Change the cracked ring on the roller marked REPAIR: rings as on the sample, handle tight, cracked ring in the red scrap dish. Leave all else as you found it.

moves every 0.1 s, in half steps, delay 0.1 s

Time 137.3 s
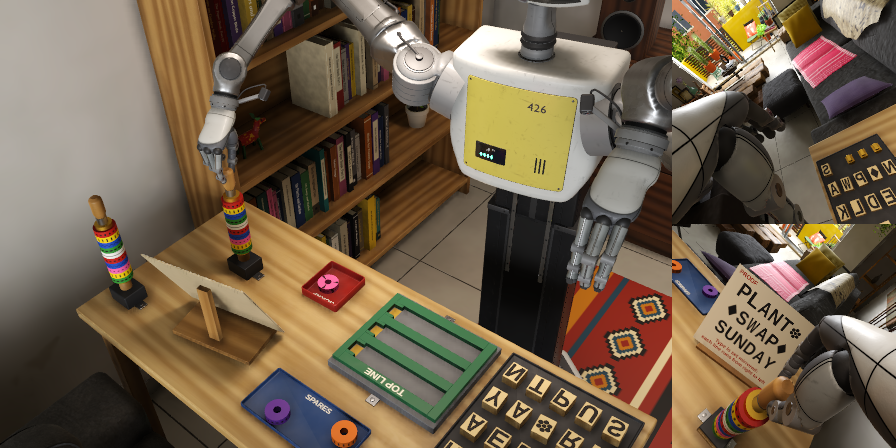C539 R424722572501600500459500409013t515530634i517570636m507549568r489547560e489633653 L579664427501600500556500583104t509510633i525388635m506387635r489387631e672650427

Rt501513497i502487496
R504500501500498500500t500504499i500495499
R504500501500490500500t500499500i500501500
R504500501500454500500
R504502501500418500500
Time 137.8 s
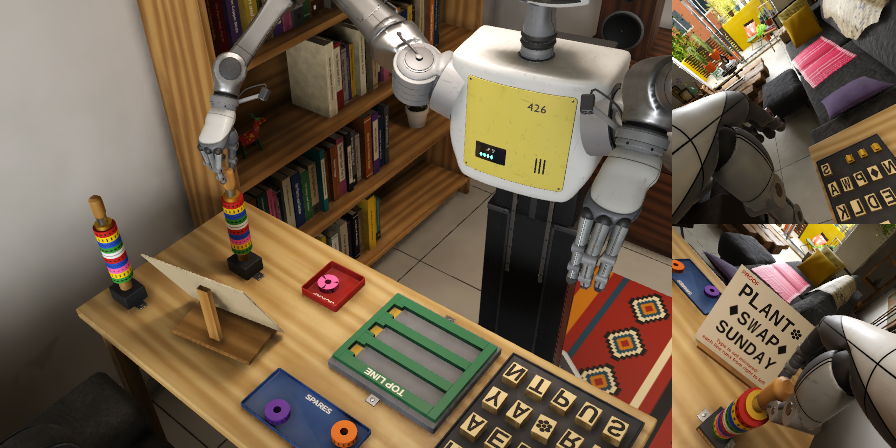C539 R424722572500600500462500408015t515529634i516571636m507549568r489547560e488633653 L579664427500600500556500583104t509510633i525388635m506387635r489387631e672650427

R502502501500400500500t500499500i500500499
R502500501500396500500t499497500i500503500
R503500500500394500500t499493500i500507500m500499504r500499503
R504500501503394500500t499495500i500505500m500499506r500499506
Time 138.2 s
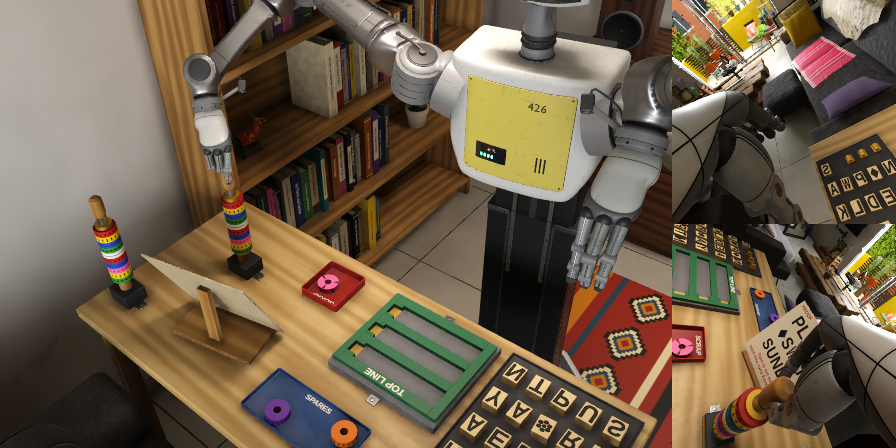C539 R424722573500600499528499404017t515527634i516573635m507549568r489547560e478640648 L579664427500600500556500583104t509510633i525388635m506387635r489387631e672650427

R506500502503394500500t500498500m500500506r500499506
R504500501503396500500m500500507r500499505
R504500501503396500500t500501500m500500506r500498504
R504500501503394500500m499499504r500498504
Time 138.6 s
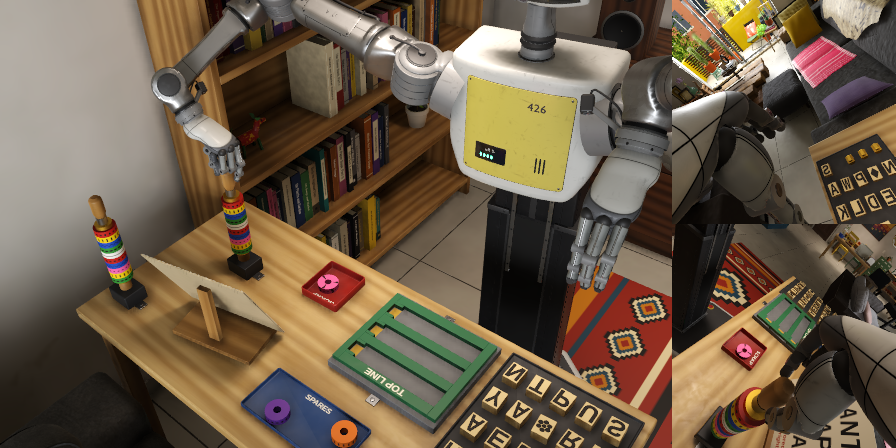C539 R424722573500600499588500453024t514523634i516578635m507548575r489545567e464642634 L579664427500600500556500583104t509510633i525388635m506387635r489387631e672650427

R504502501503394500500
R504502501503396500500m500500501e456508424
R504500501504396501500
R503498503503394503500m500500501
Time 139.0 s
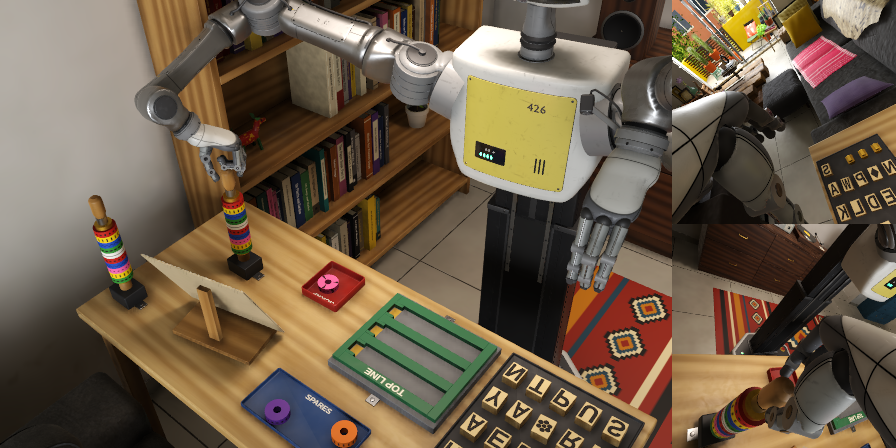C539 R424723573500600499596500529023t514524634i517578635m507547579r489543571e456644623 L579664426501600500556500583104t509510633i525388635m506387635r489387631e672650427

R503500503502394501500
R504500501502394501500
R503500500503394503500
R503500500503400503500
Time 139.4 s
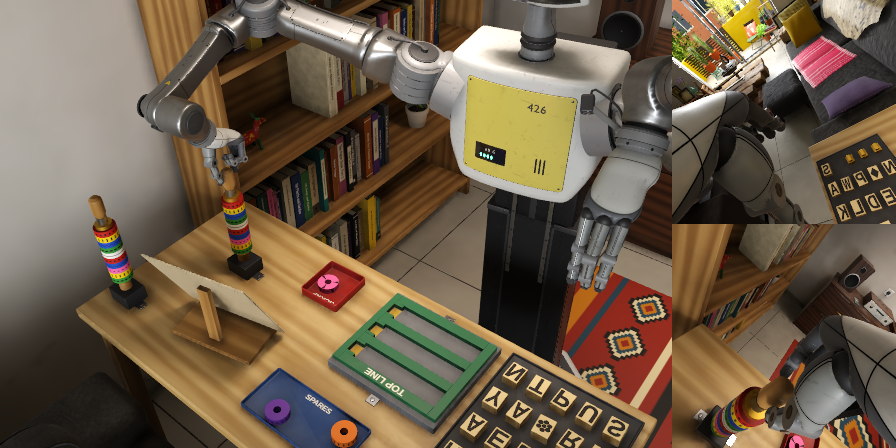C539 R424722573500600499555501583023t514524634i517578635m507547580r489543571e455643620 L579664427500600500556500583104t509510633i525388635m506387635r489387631e672650427

R503500500502420501500
R503500503502444501500
R503500503502470501500
hold
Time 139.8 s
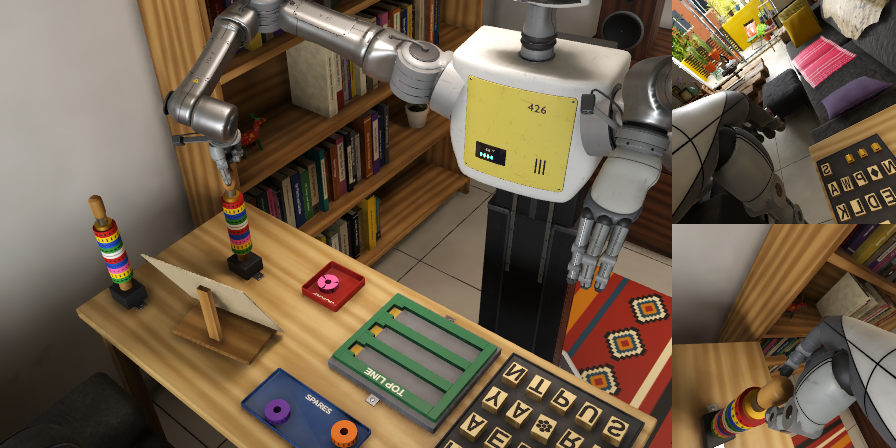C539 R424722573500600500488500599023t514524634i517578635m507547580r489543571e457642623 L579664427500600500556500583104t509510633i525388635m506387635r489387631e672650427

hold
hold
R504500501
Rt501503500i500497500
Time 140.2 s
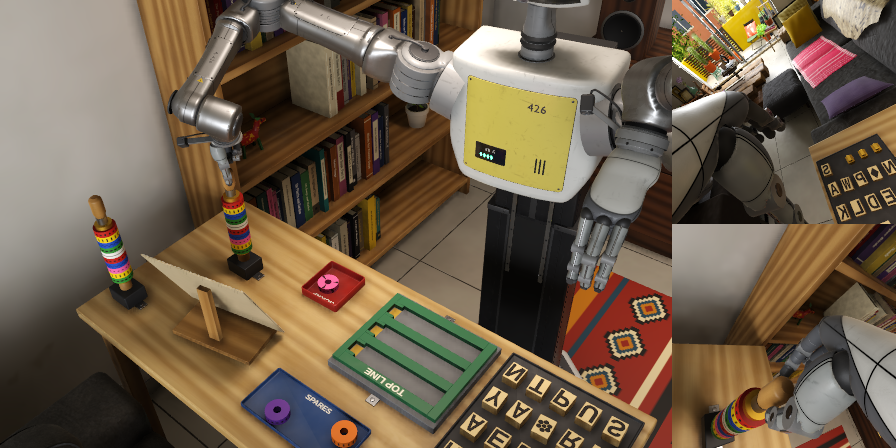C539 R424722573500600501484499599023t514524634i517578635m507547580r489543571e457642624 L579664426500600500556500583104t509510633i525388635m506387635r489387631e672650427

R504500501499502502500t501507500i500493500
R504500501499504502500t501505500i500490500
R504500501500506500500t501504500i500495500
R503500503500506500500t500500499i500499500
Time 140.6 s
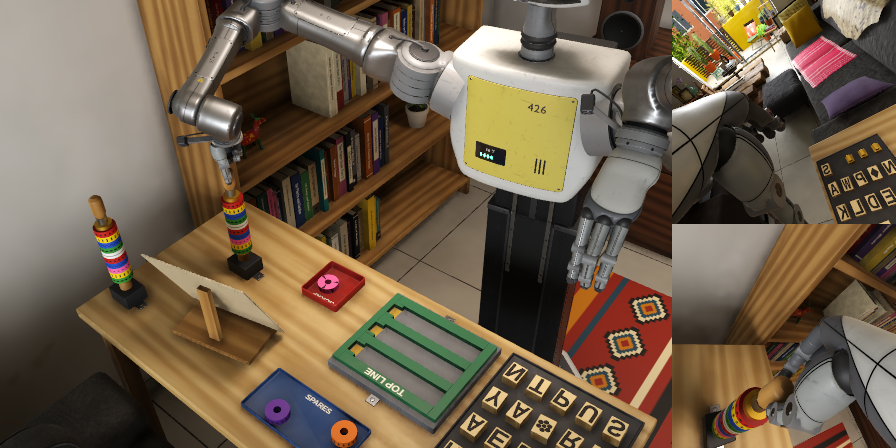C539 R424722573499600500486500599015t515528634i517571636m507547580r489543571e457642624 L579664427500600500556500583104t509510633i525388635m506387635r489387631e672650427

R504500501500504500500t501507498i501493498m500500499r500500499
R504500501500512500500t501513497i501487496m500500496r500500497
R504500501500526500500t501517496i502484495
R503500500500552500500t501517496m500500497r500500497e477502456
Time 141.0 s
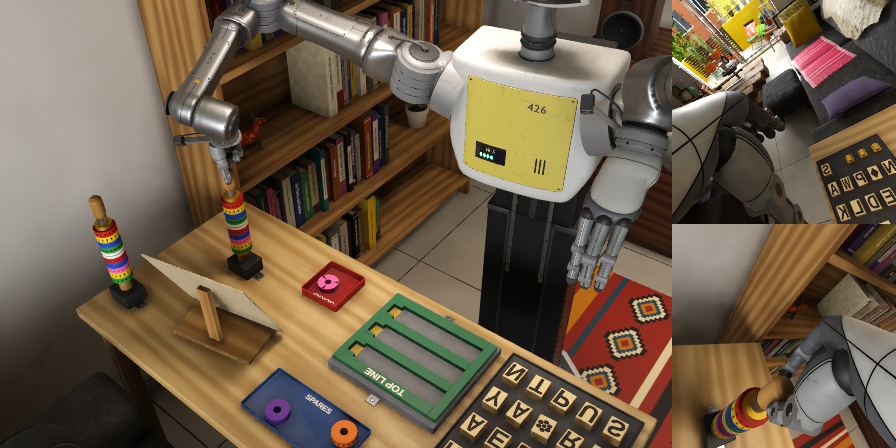C539 R424722573499600500494500600013t515529634i517570635m507547578r489543569e457642623 L579664427500600500556500583104t509510633i525388635m506387635r489387631e672650427

R504500501500584500500t501517495i502484495m500500497r500500497
R503500503500604500500t501517495m500500497r500500497
R503500503498610499500t501516496m500500497r500500497
R503500503500610500500t501517496m500500497r500501497
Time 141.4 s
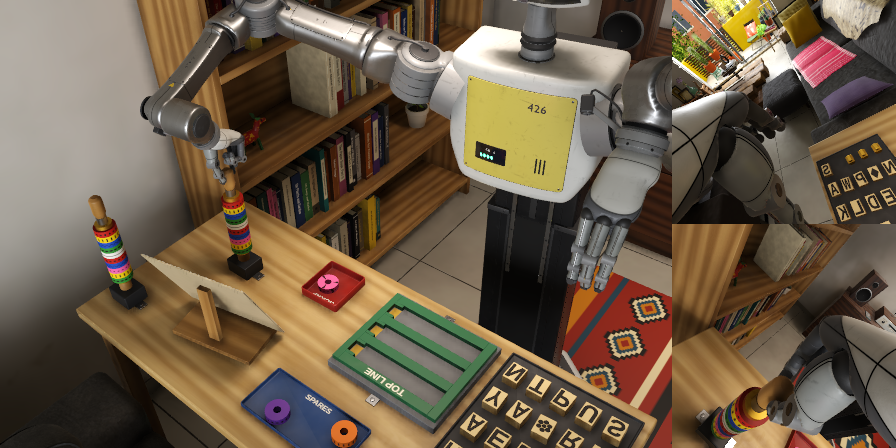C539 R424723573500600501555499584012t515530634i516570635m507547574r489543565e454643619 L579664426500600500556500583104t509510633i525388635m506387635r489387631e672650427

R505500504500612500500t501516496m500500497r500501497
R505500504499612502500t501517495m500500497
R505500504499612502500t501517495m500500497r500501498
R505500504497612500500t501517495m500501498
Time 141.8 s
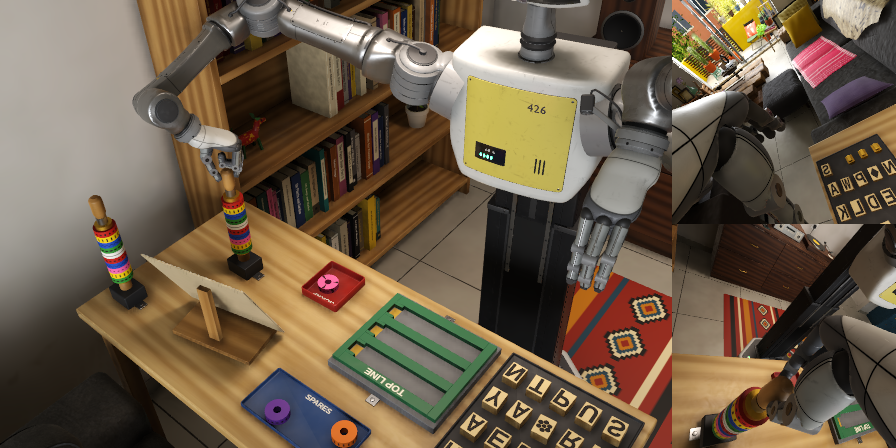C539 R424723572500600501597500526013t515530634i516570635m507547570r489544562e456644623 L579664426500600500556500583104t509510633i525388635m506387635r489387631e672650427

R505500504497612500500t501517495m500501498r500501499
R505500504497612500500t501517495m500501499r500502499
R506500502497612500500t501517495e541496551
R506500502499612502500t501517495
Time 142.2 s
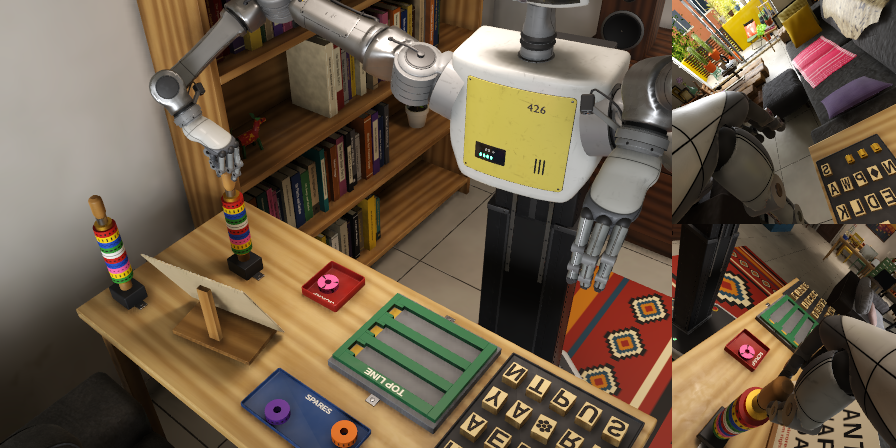C539 R424723573501600501578500438013t515529634i517569635m507548568r489546560e464642635 L579664427500600500556500583104t509510633i525388635m506387635r489387631e673650427

R504500501499612502500t501517495
R503500503499612502500t501518495e555492549
R500498500497612503500t501517496
R497498500497600503500t501516496
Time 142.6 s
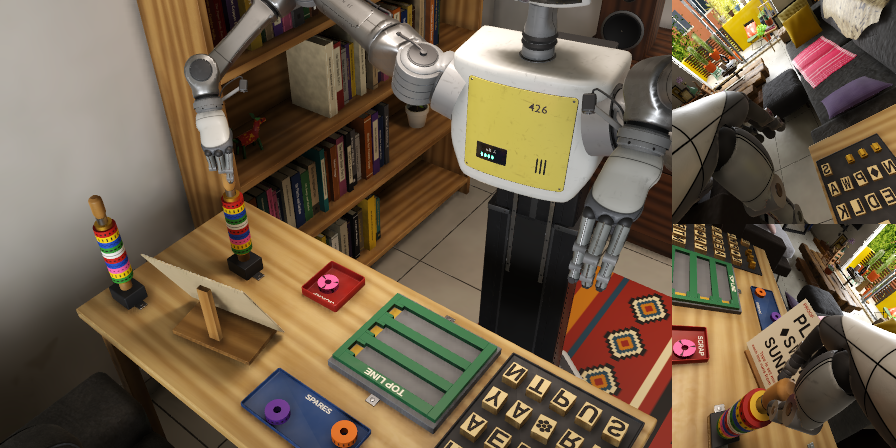C539 R425723573502600501507501400012t515531634i517569635m507548568r489547560e479640649 L580664427500600500556500583104t509510633i525388635m506387635r489387631e672650427

R494500501497576503500t501516496
R492500501496548505500t500514496
R493500505497522503500t500516496
Rt500517495i501488496
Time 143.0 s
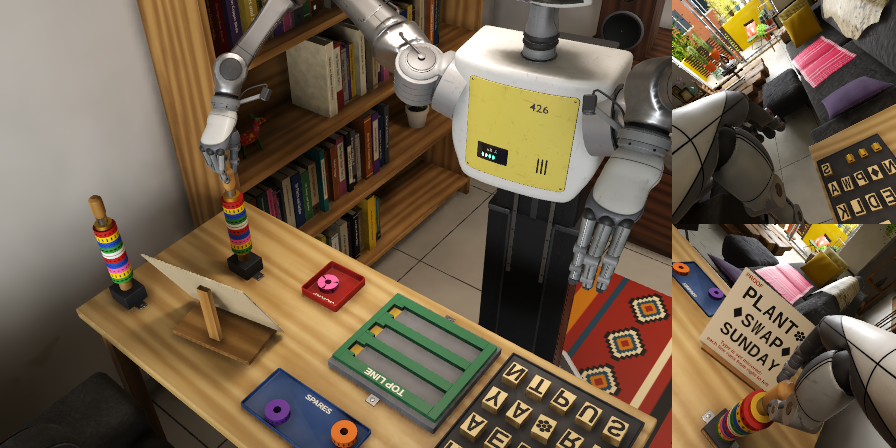C539 R426723572502600499460500408011t515531634i518567635m507548568r489547560e488633653 L580664426500600500556500583104t509510633i525388635m506387635r489387631e672650426

Rt500516495
Rt501516495
R502502501500500500500t501516495
Rt501516495
Rt501516495
